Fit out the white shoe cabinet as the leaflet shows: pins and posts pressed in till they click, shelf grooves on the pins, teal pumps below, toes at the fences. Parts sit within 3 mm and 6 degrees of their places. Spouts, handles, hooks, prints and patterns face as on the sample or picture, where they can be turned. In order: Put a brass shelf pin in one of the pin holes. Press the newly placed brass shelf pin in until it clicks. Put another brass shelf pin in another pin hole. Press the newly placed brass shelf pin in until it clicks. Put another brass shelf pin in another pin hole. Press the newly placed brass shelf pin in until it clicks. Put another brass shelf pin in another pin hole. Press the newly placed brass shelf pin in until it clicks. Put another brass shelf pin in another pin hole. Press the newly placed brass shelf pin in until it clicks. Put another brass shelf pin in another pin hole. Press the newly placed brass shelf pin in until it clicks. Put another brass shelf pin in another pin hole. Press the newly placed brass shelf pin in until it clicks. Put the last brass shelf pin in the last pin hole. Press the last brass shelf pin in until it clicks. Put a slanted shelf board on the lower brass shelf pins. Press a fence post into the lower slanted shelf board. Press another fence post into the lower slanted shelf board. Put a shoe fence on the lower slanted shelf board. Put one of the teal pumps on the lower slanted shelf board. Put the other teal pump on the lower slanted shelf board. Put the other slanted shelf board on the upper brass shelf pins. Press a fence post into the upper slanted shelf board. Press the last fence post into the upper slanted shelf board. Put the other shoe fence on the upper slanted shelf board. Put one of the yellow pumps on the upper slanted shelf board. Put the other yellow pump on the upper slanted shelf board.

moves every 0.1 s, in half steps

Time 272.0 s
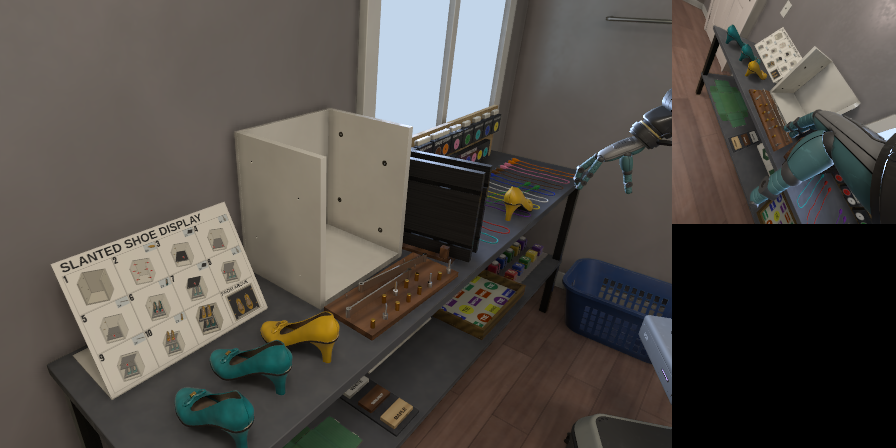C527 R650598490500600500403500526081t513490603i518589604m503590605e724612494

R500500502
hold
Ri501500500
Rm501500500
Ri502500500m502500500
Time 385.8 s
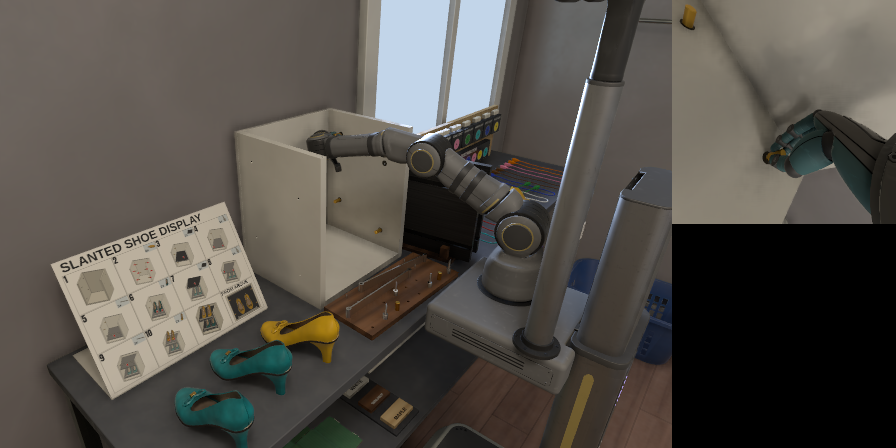C527 R503606608564494577426526563002t513531604i520545605m504546605e558589513

hold
hold
R505498505t500506498i499497499m500496498
R502498500t500499500i500501500m500499500
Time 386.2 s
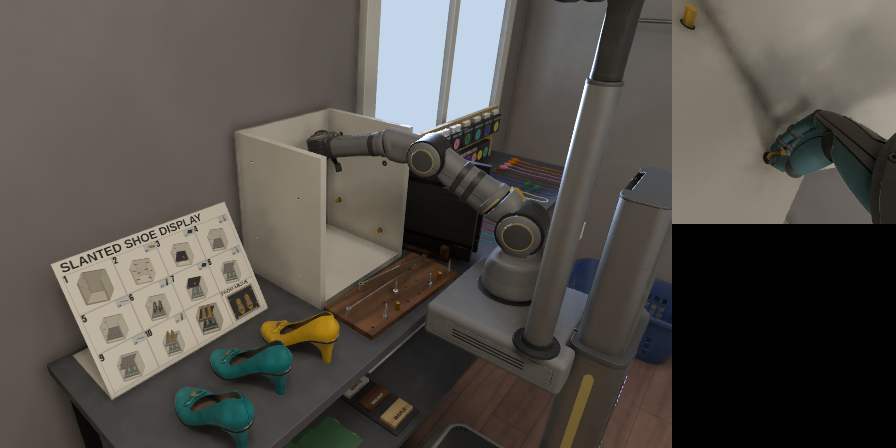C527 R504606608564494577427526563003t513530604i520545605m504547605e558589513

R500498498m500501500
R497500497t500499500i500502500m500502500
R491500490t500498500i500502500m500502500
R486500483t500497500i500503500m500503500
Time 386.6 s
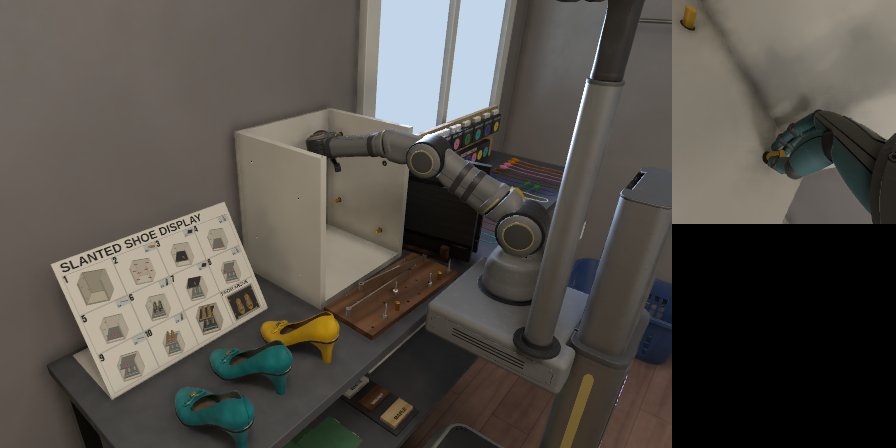C527 R503606607564494577427526563008t513528604i520547606m504549606e557589513

R484496477t500492500i500511499m500509499
R488492476i500509500m501508500
R499486478t499496501m501505500e507484494
R510482481t499500500
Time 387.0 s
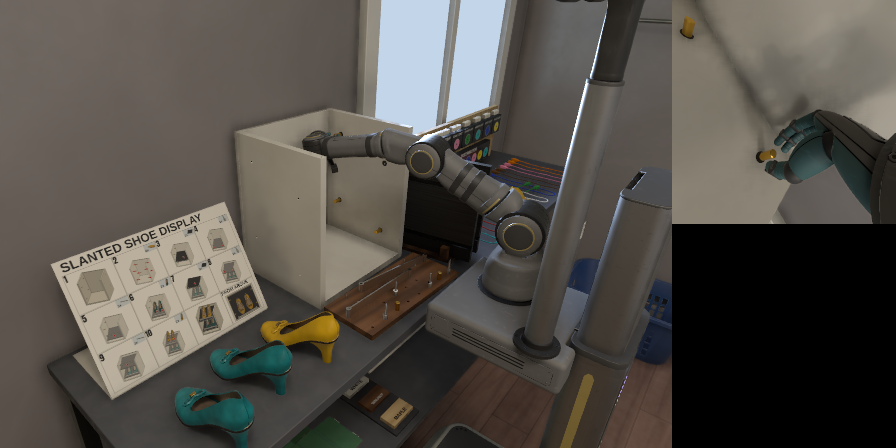C527 R501605603564494577427526563023t513521604i520556605m505557605e557589512

R516482490
R516486498t500501500
R513492505
R512498507
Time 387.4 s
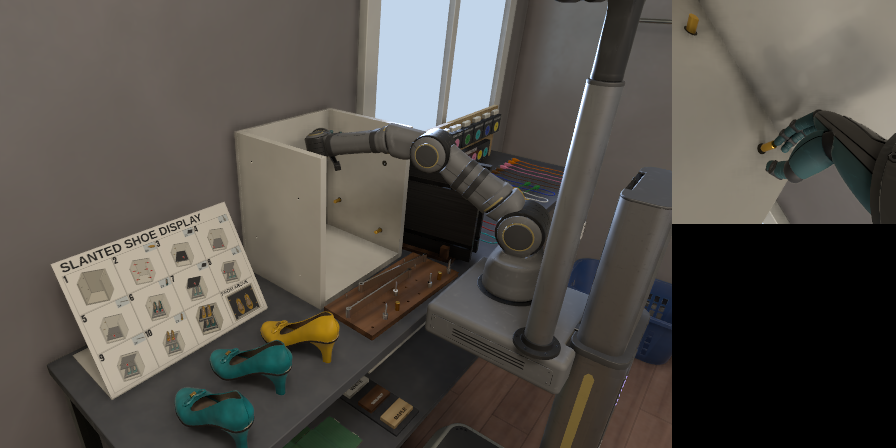C527 R503603602564495577427526563022t513522604i520557605m505557605e559585511

R515498511
R518498516
R521498520
R524498523
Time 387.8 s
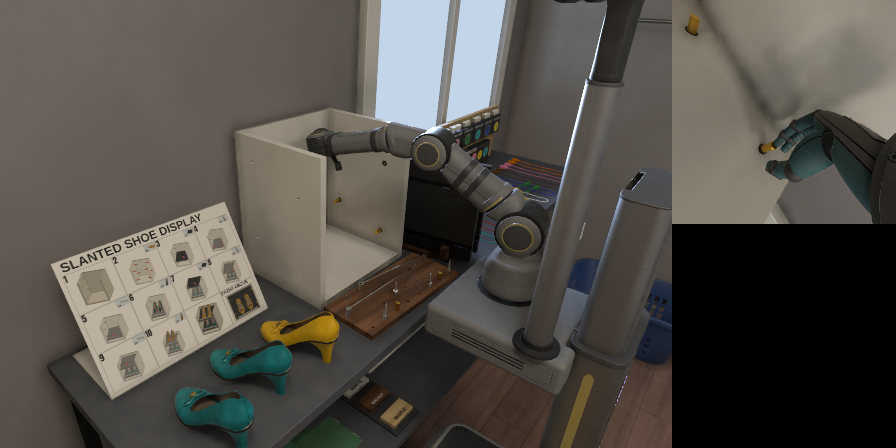C527 R503604603563495577426526562021t513522604i520554605m505557605e560584511

R526496525
R527496527i501505501
Ri501507502
Ri501509503
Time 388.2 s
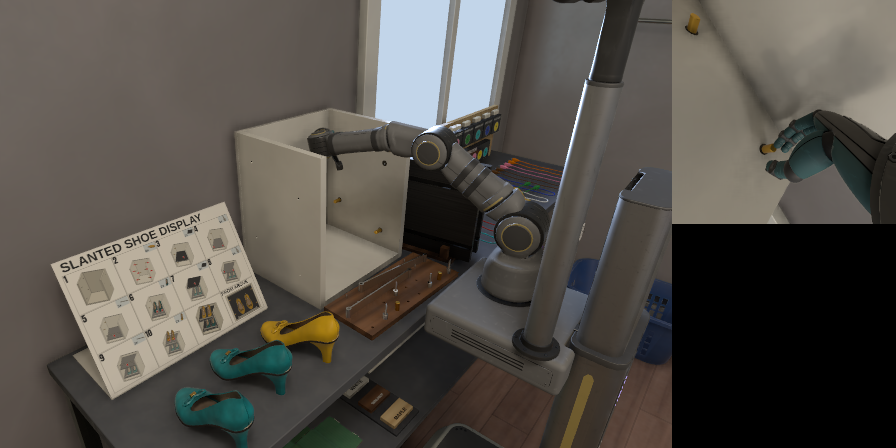C527 R504604603563496578425526561019t513522604i519551603m505557605e560584511

Ri501510504
Ri501511504
Ri501513504
Ri501514504
Ri501515504
R525496527i502516504
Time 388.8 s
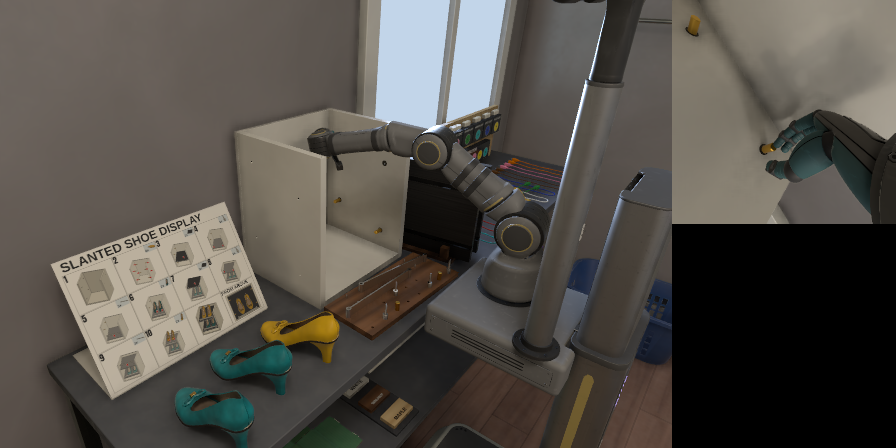C527 R504604603563496578425526561022t513522604i520556606m505557605e560583511

R526496531i502516503
R521496530
hold
hold
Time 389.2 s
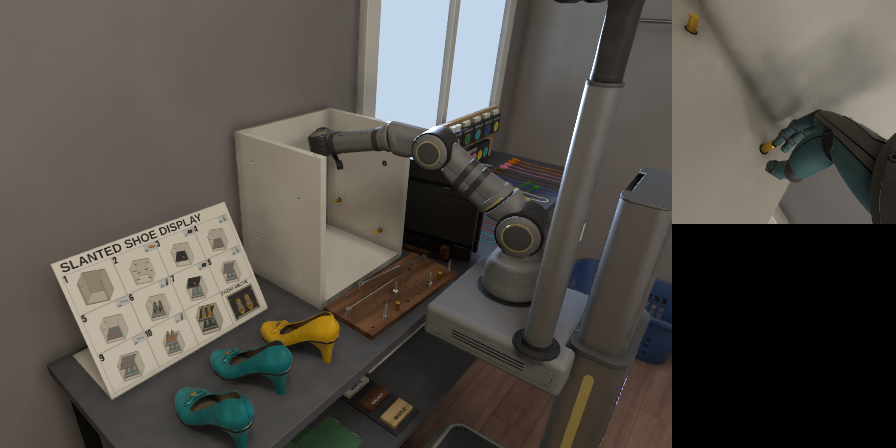C527 R504603604562496578425526561022t513522604i520556606m505557605e560584512

hold
Ri500512502
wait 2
R513498513i500513501
R502500500
R494500491
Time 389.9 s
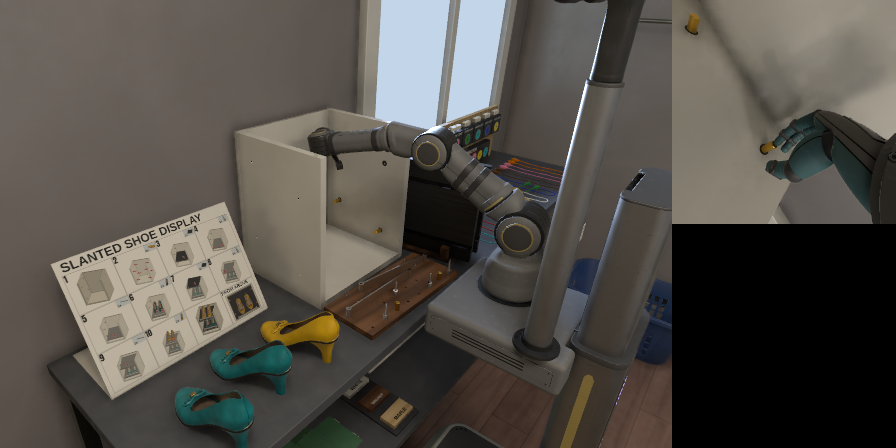C527 R504604603563496578426526562022t513522604i520557605m505557605e560584512

R488502482
R482506473500500498500i501504501
R479512462495496497500i500493500
R489528460487488497500i500490499
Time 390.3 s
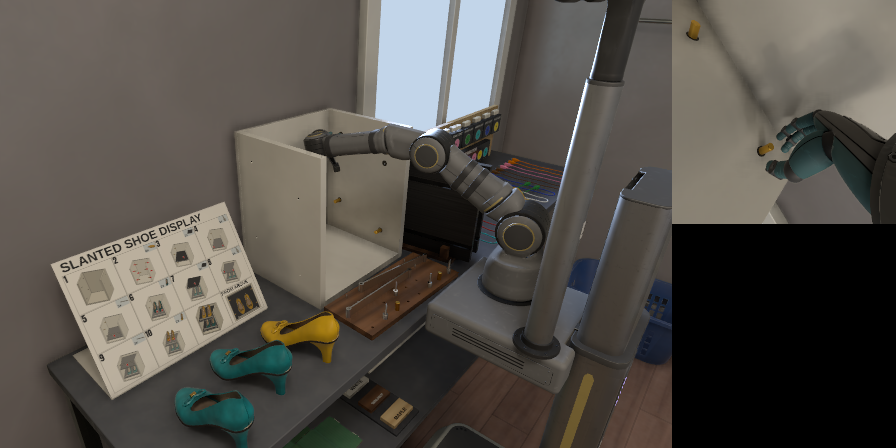C527 R502604600563495577426527562026t513522604i521566607m505557605e558585510

R498542457478482495500i500491499
R508558453470476495500i500495499
R515568449463472492500
R521576450461470491500
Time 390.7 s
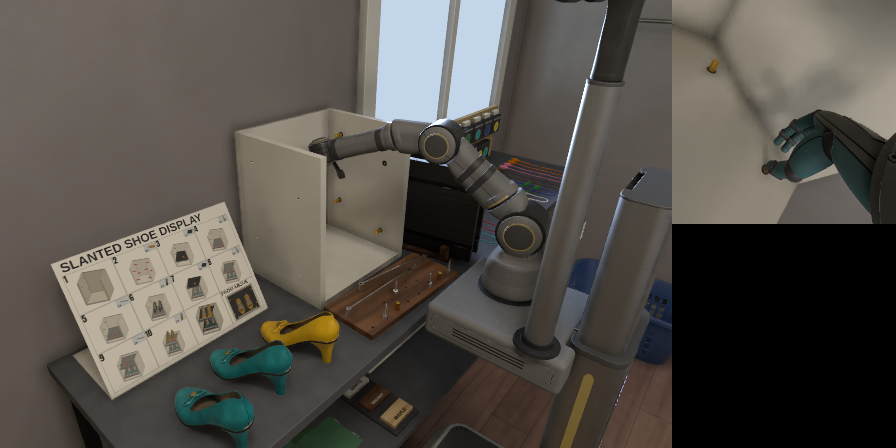C527 R501612593554504584421537549022t513522604i520557606m505557605e563578507

R525578449461468491500
R527580449459468491500
R529580448459468491500
R530578446459466491500
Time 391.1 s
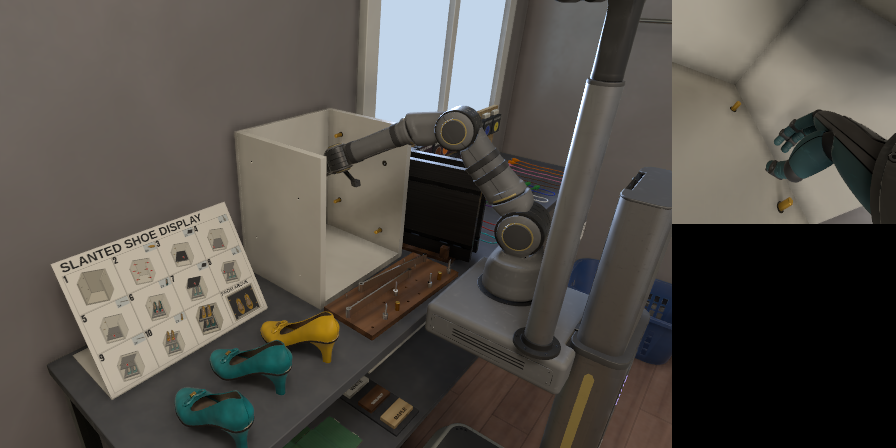C527 R505625585540520590417549526022t513522604i520557605m505557605e571570506

R530578446459466493500
R532578441461466493500
R533578439461466493500
R536578432461464493500
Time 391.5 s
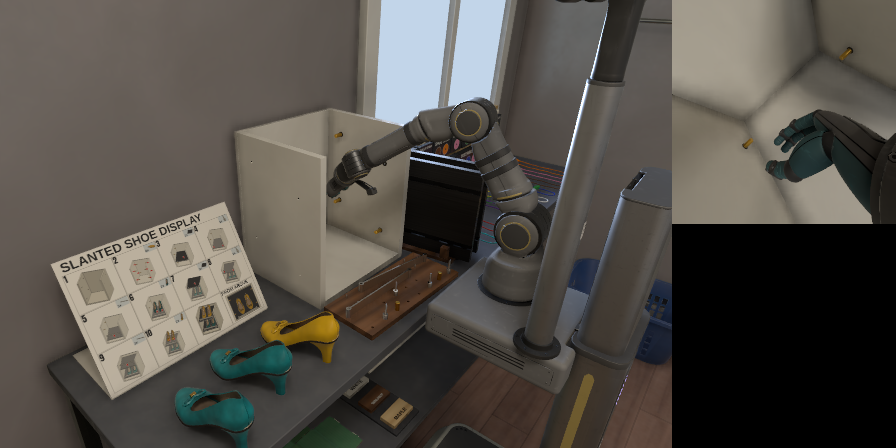C527 R509638577524537590417556500022t513522604i520557605m505557605e578565505

R536576426461464493500
R539574419461464493500
R537574413463464490500
R539572405463464490500
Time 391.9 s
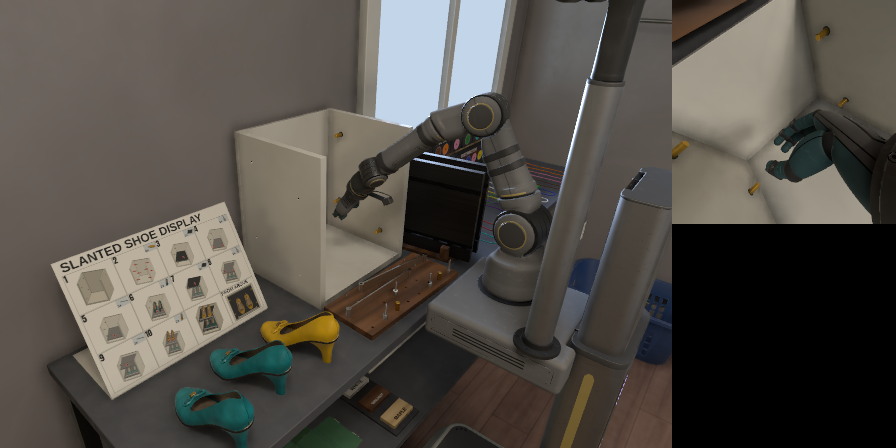C527 R514651564509554584422556472022t513522604i520557605m505557605e584562504

R538570399462464488500
R540564396462464488500
R538554397462464486500
R539544401463464484500
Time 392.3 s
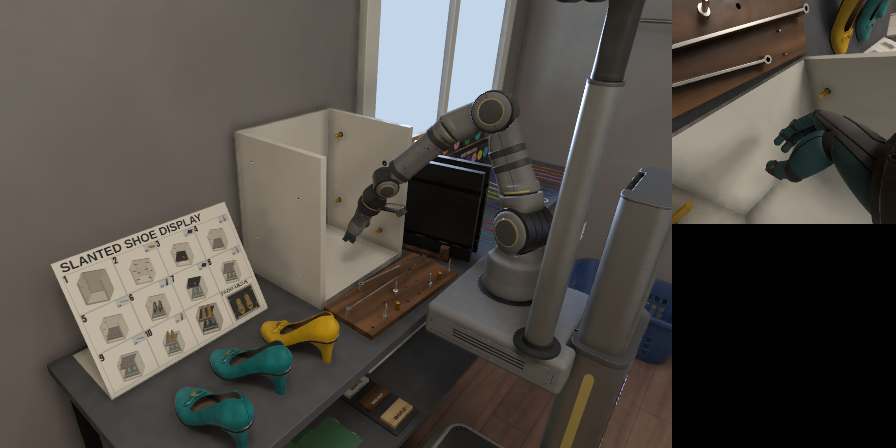C527 R520661548498569573433553448022t513522604i520557605m505557605e590561508

R540534407463464484500e552516558
R541524412463464484500
R541516419461464484500
R540508423461464484500
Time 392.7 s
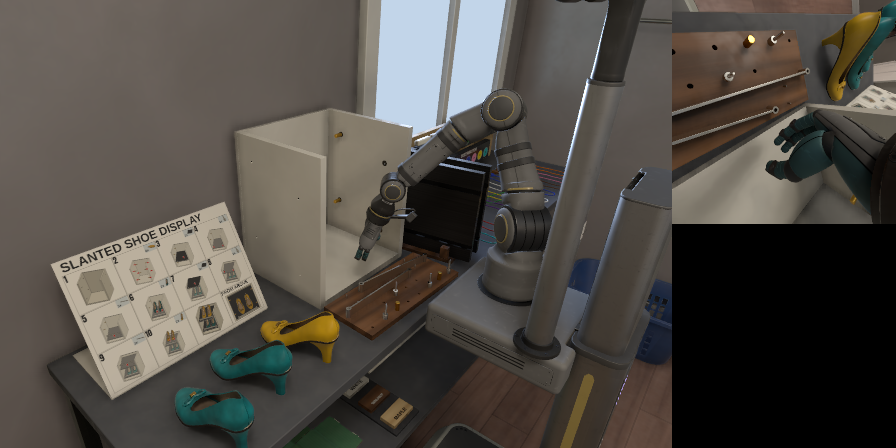C527 R526667533493581558450547427022t513522604i520557605m505557605e598564516

R541506427461464484500
R541502429461464484500
R542502433463466484500
R542502433463466484500
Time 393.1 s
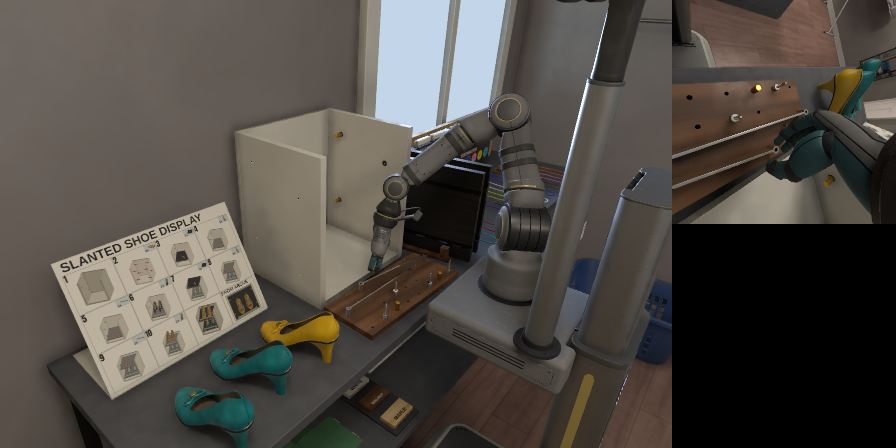C527 R532668521491592538469534411022t513522604i520557605m505557605e605569524

R542504435463466484500
R542506435463464484500
R543506437463466484500
R540508441466468485500
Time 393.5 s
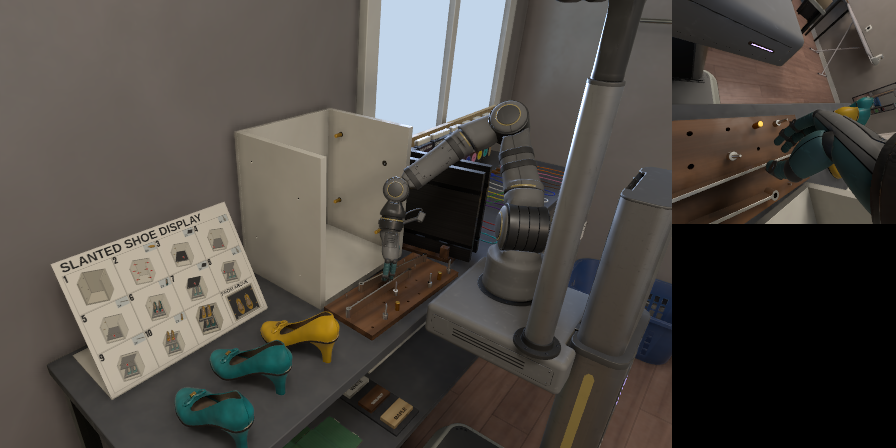C527 R539669510493598519489518402022t513522604i520557605m505557605e607575531

R535510447468472487500
R527516459475476489500
R521520468481482490500
R514524480488488493500
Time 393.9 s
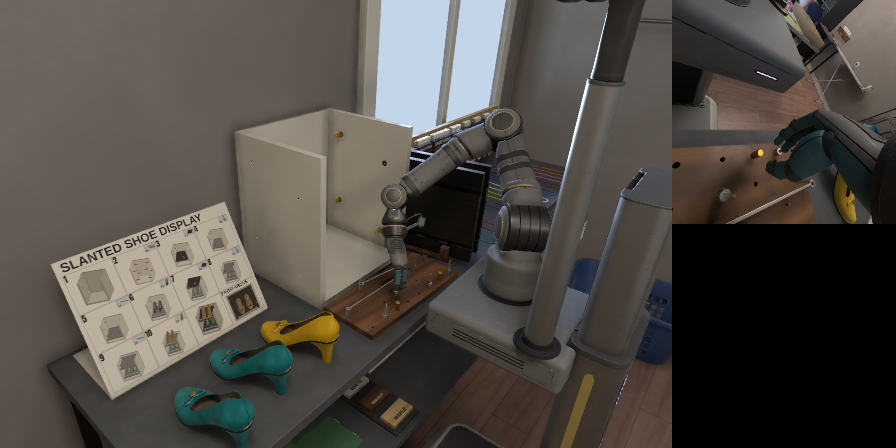C527 R544671503498600504503504400022t513522604i520557605m505557605e606581536

R507526488493492496500
R504520493
R501512498
hold
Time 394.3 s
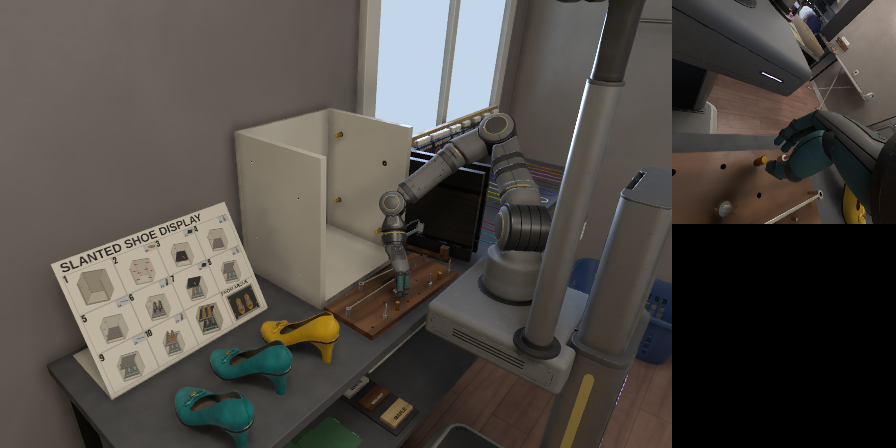C527 R545674501500600500506500400022t513522604i520557605m505557605e604584538

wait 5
R498498500
hold
hold
hold
R500510502
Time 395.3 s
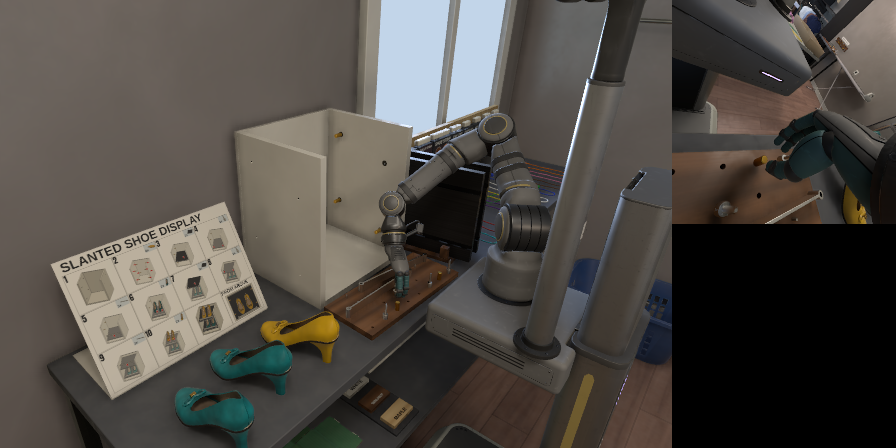C527 R545674501500600500507500400022t513522604i520557605m505557605e604584538

R500520500498502500500
R500532500
R500538500
R500540500
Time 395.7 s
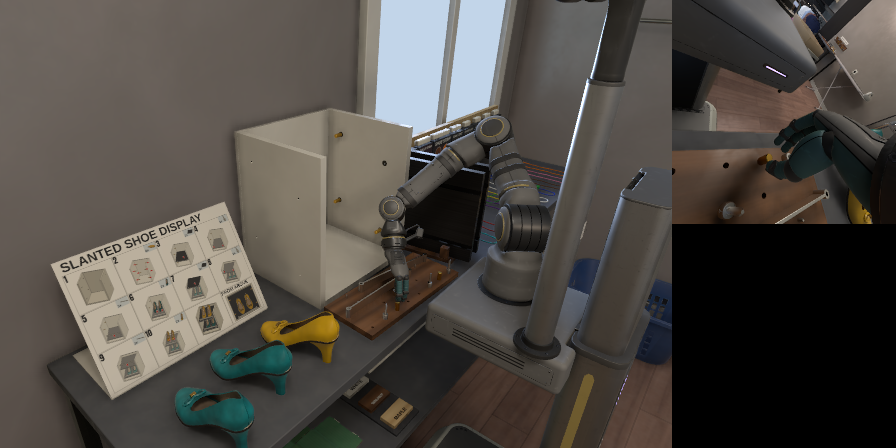C527 R545678501500600500506500400022t513522604i520557605m505557605e602586539

R500536500
R500528502
R500522502
hold
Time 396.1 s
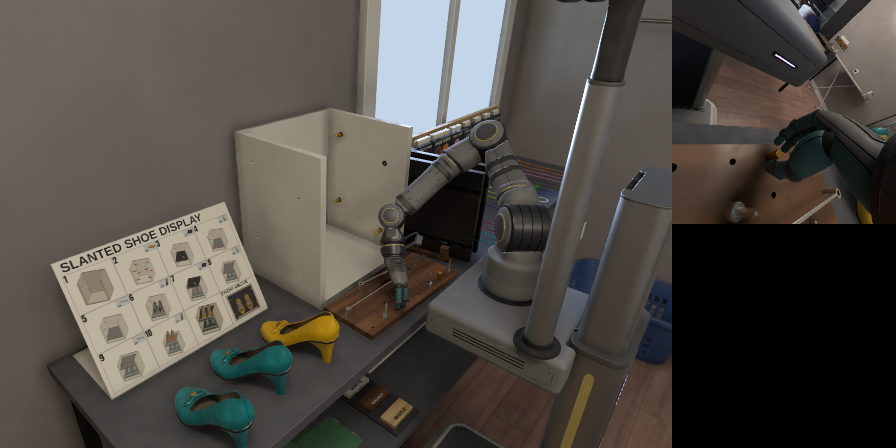C527 R545684501500600500506500400022t513522604i520557605m505557605e600589541

hold
R500502500
Rt500502500i500497500m500497500
Rt500504500i500494500m500495500
Rt500504500m500495500
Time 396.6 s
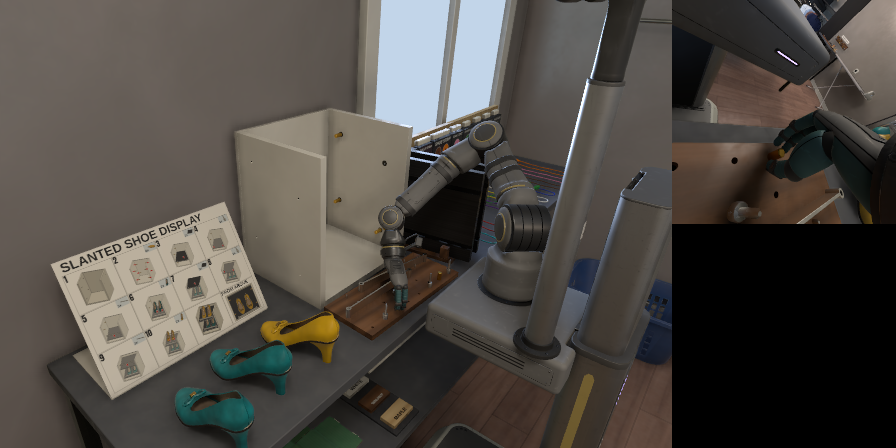C527 R545684501500600500506500400018t513524604i520554606m505554605e600589541

Rt500504500i500494500m500495500
Rt500504500i500494500m500495500
Rt500504500i500494500m500495500
Rt500504500i500494500m500495500
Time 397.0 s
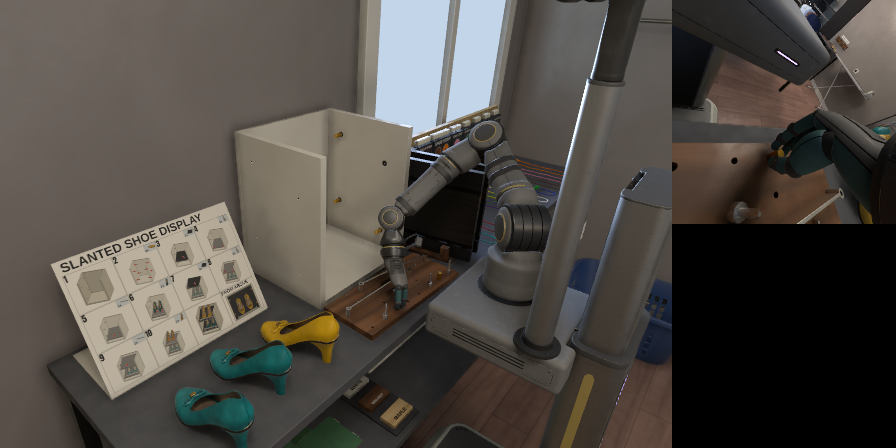C527 R545684501500600500506500400007t513528605i521547606m505548606e600589541

Rt500501499i499497499m500499499
Rt500505498m500498498
Rt501510497i498497498m500496498
Rt501508498i499498499m500497499
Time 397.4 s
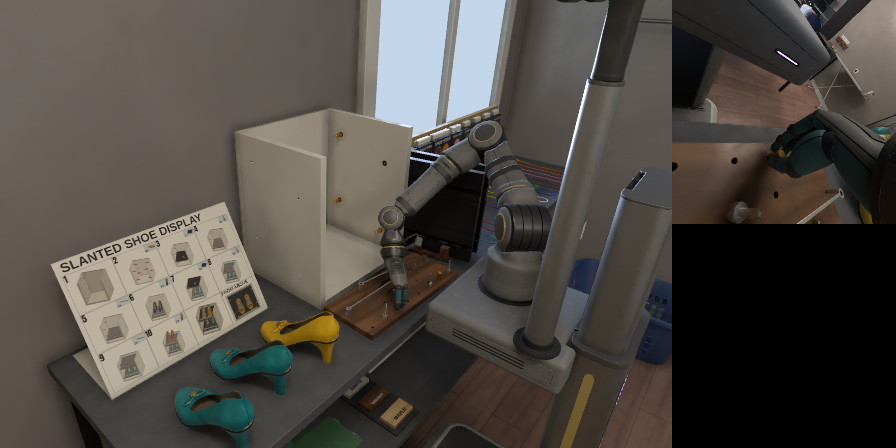C527 R545684501500600500506500400005t513529604i520545605m505548605e600589541

hold
Rt500505498
Rm500496498
hold
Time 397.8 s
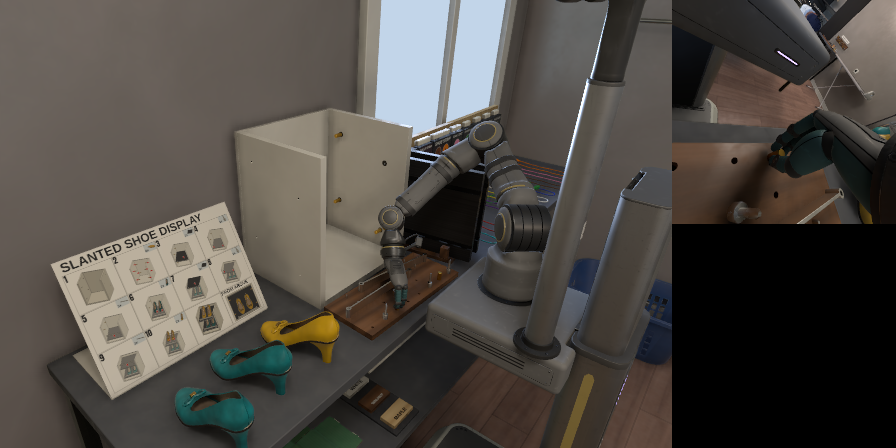C527 R545684501500600500506500400005t513529604i520546605m505548605e600589541

hold
R500490502
R500480502
R500464502
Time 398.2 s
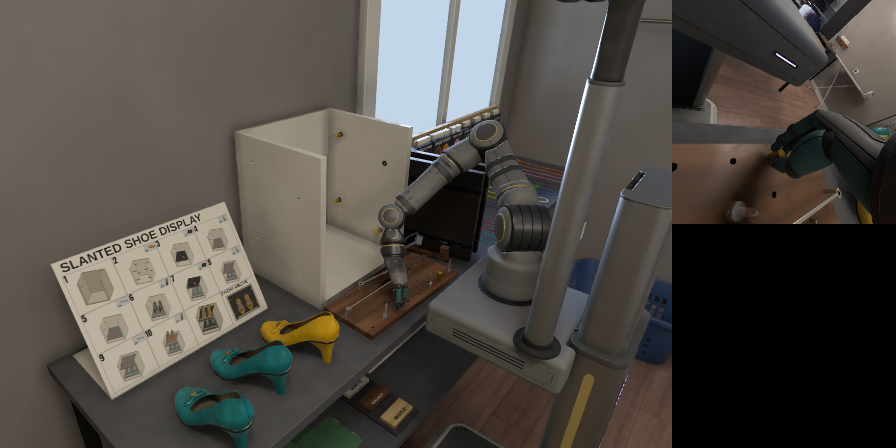C527 R545683501500600500506500400005t513529604i520546605m505548605e600589541

R499454502498502499500
R498438509490506494500
R495428515481512488500
R495420524473520482500
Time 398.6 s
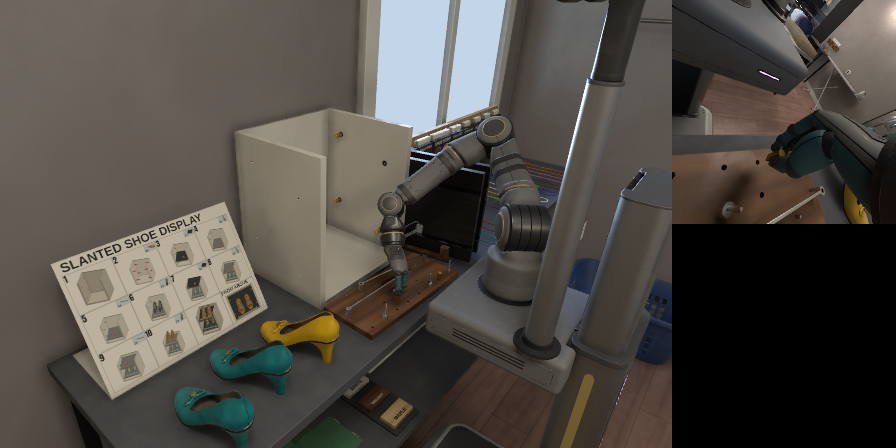C527 R544674502503600494502494400005t513529604i520546605m505548605e604586539

R494420528468524479500t500507498
R492420528465526475500t500508498i499496498
R493424530464528476500t501509498m500495498
R492426528463528474500
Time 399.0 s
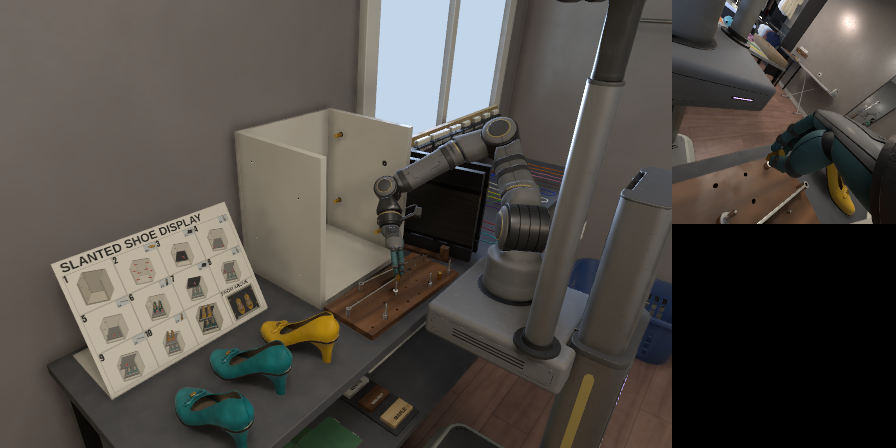C527 R544661506514596476486477404004t513530604i520545605m506548605e607586540

R492428527463530474500
R491428525465530473500
R489430523465530473500
R488430519467530473500
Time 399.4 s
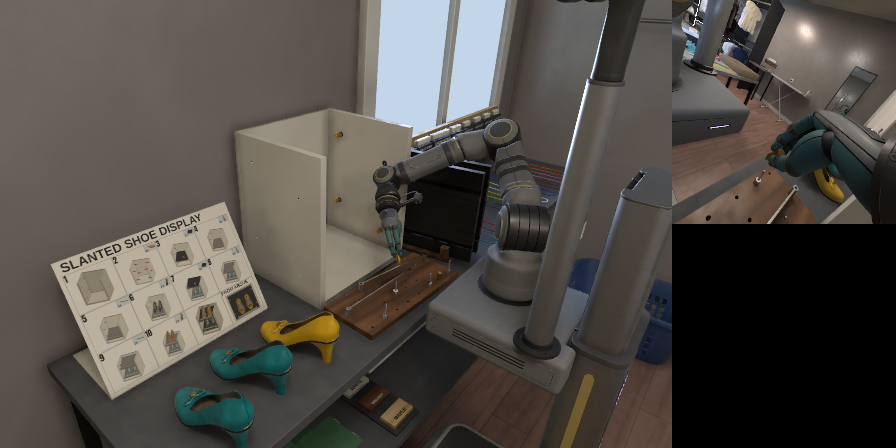C527 R543650509521587455467464413004t513530604i520545605m506548605e609588540

R485432516465532475500
R484434510465532475500t500507497i500497499
R482436504466534477500t500505498i500498499m499496498
R482440500468534477500
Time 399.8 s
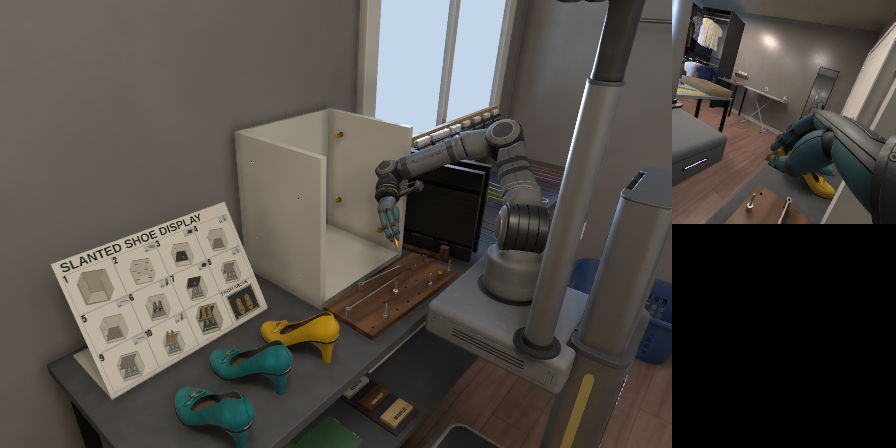C527 R540639509522574437447455428005t513530604i520545605m505548605e610588541

R481444496468534479500
R482450494468536479500
R484456493467538481500
R490464494467538481500
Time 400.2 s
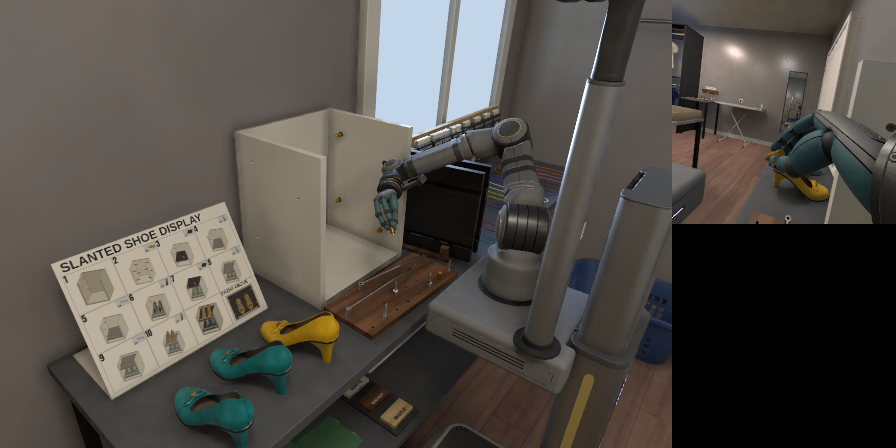C527 R537631508516560422430451448005t513530604i520545605m505547605e614587540

R493470496467538481500
R496478499467538481500
R496482501469538483500t500507498
R495486505469538483500
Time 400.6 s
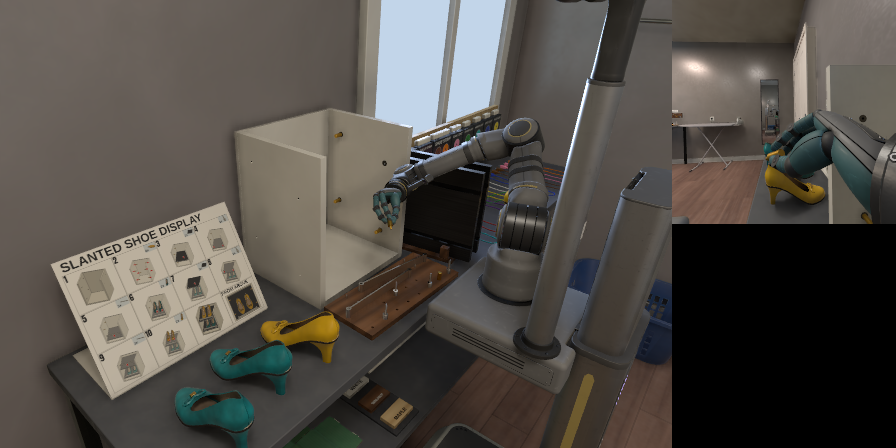C527 R536627507504545411417452472004t513530604i520546605m505547605e620586538

R494488510469538483500
R489490515469540483500m500496498
R484492518469540483500t500507498
R477494524469540481500
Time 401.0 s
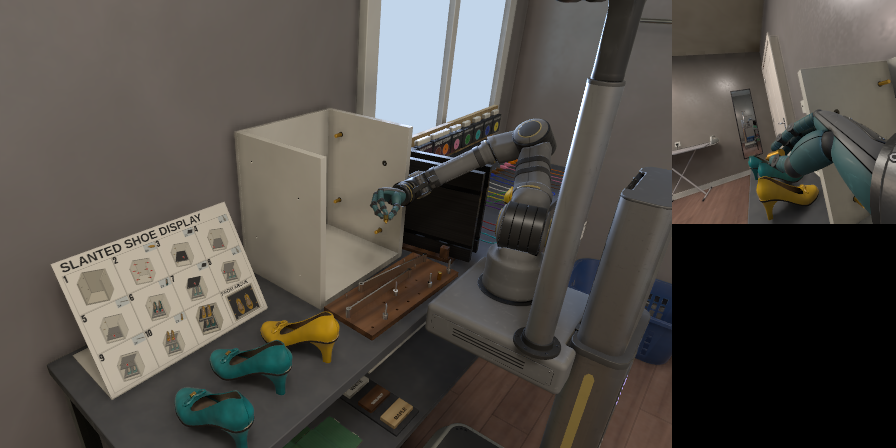C527 R534625509488530405409458498004t513530604i520546605m505548605e626586536

R468494528469540481500t500508498i499497500m500495498
R457492535469540481500
R445490539471540482500
R435490546471540482500t500508497i499496498
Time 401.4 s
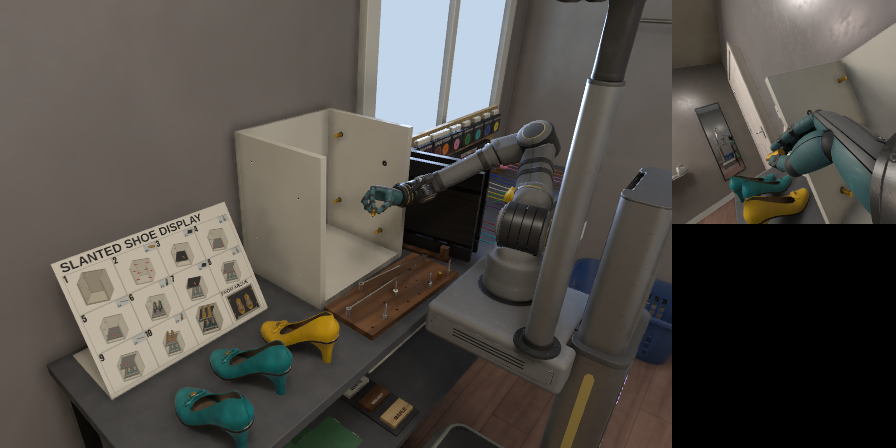C527 R526623514471517406408469523004t513530604i520546606m505548605e629587536

R425490548471540482500
R416488552471540480500
R408486554473540480500
R402486556473540482500
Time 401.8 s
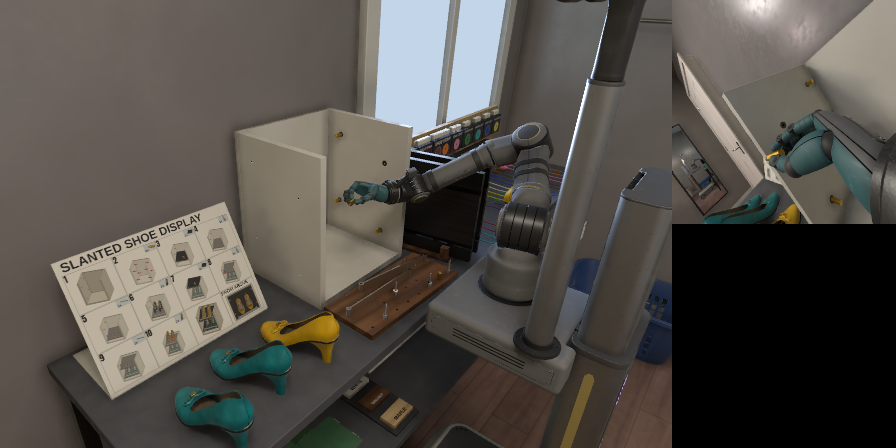C527 R513621522453507412413484546004t513530604i520545605m505548605e626589538

R400486554476540483500
R406488545478536485500
R415490532481530488500
R430492516486522491500
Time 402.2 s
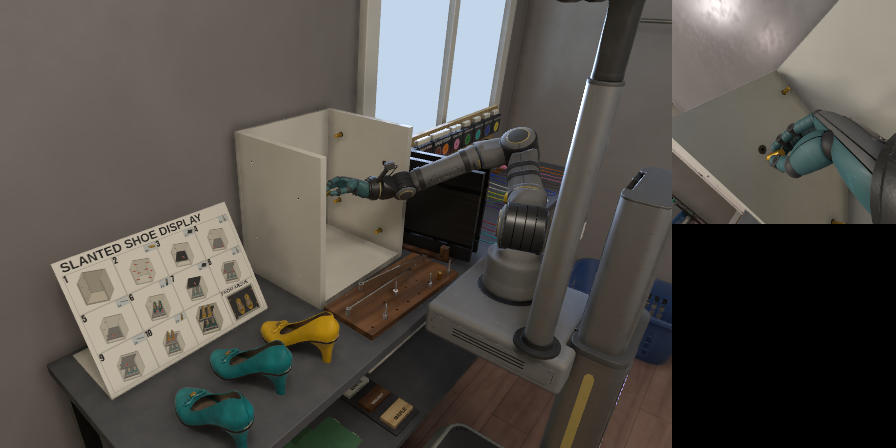C527 R498619529438501422422497562004t513530604i520545605m505548605e621593542

R445494502490514494500
R461496493495508497500
R474498487
hold
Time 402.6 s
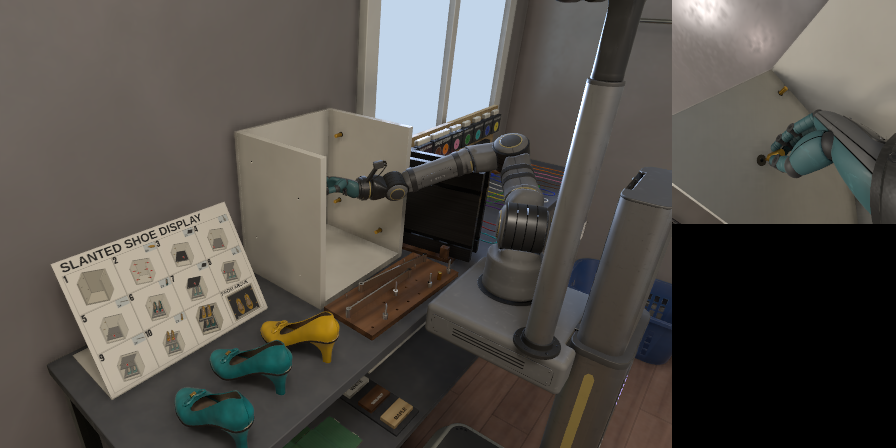C527 R492619528434500425425500566004t513530604i520545605m505548605e617598544

Ri500498499m500494497
R498498499
hold
hold
hold
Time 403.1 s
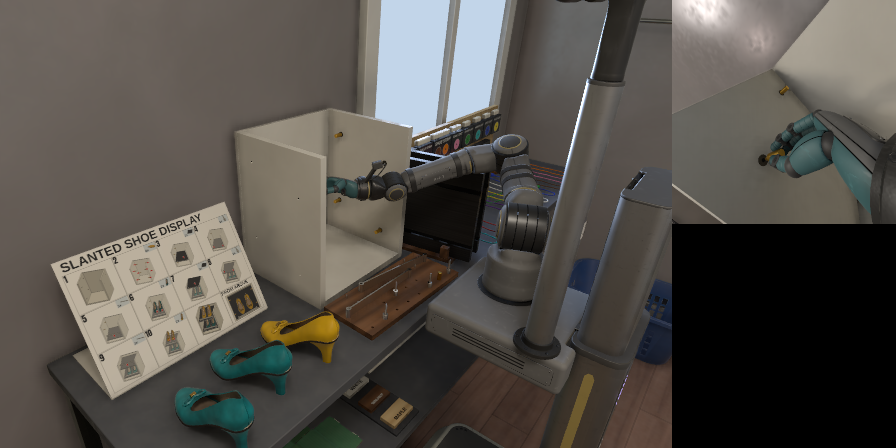C527 R491619528434500425425500566004t513530604i521545605m506548605e617599545

R495498495503504497500t500511496i499496499m499493496
R491496490505506495500t500512496m499492496e503520505
R489498488
R489500490
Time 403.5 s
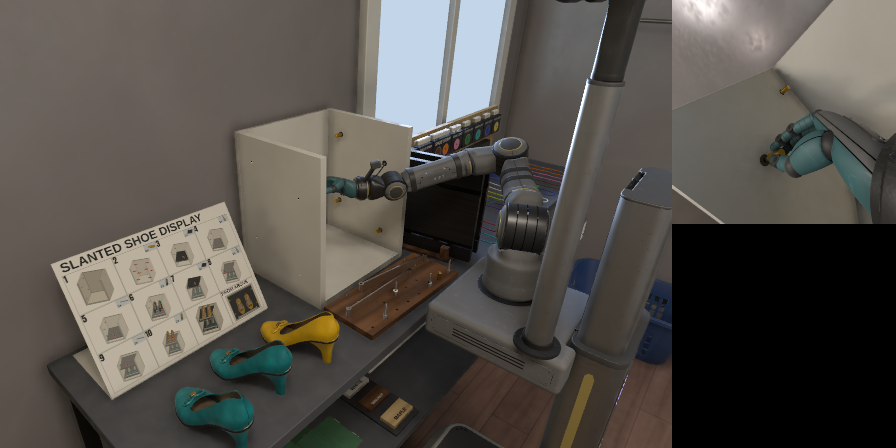C527 R490619527432503426426500568003t513531604i521545605m505548605e617601545

R490502494
R490502494
R487500489
R486500483
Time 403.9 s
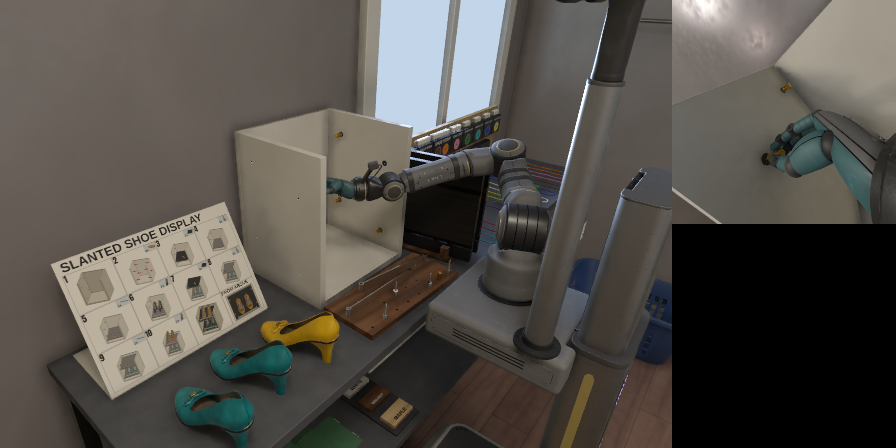C527 R488619525432503427427500568003t513531604i521545605m505548605e616602546

Re488498501
hold
R494500491
hold
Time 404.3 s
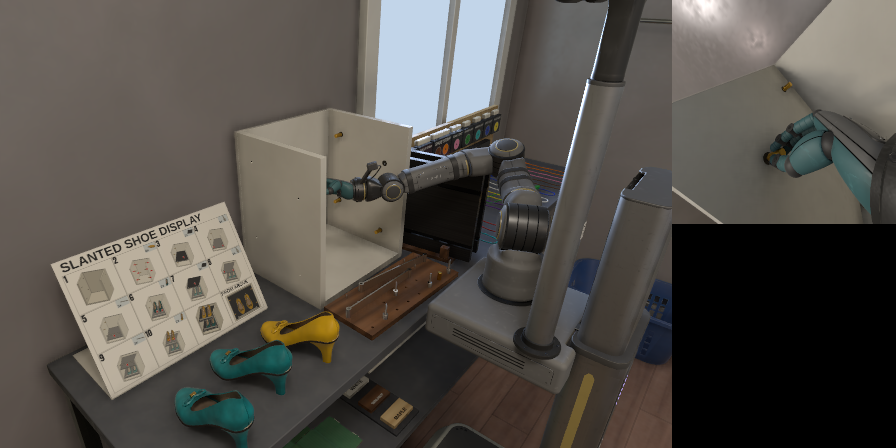C527 R488619525432503427427500568003t513531604i521545605m505548605e615602546

hold
hold
R497498497t500508497i499498499m500494497
R500498502t500503499i500499500m500498499e507508503
R501498504t500499500i500501500m500501500e505512503
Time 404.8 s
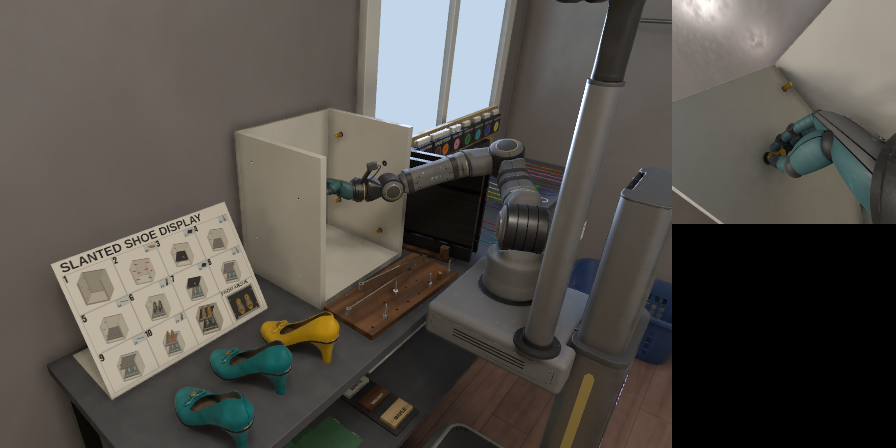C527 R488619525432503427427500568003t513531604i521545605m505548605e615602546

R503500505t500499500i500501500m500501500e507512503
R509500510t500498500i500502500m500502500e513512501
R516500517t500498500i500503500m500502500e523514501
R521502520t500494500i500508500m500506500
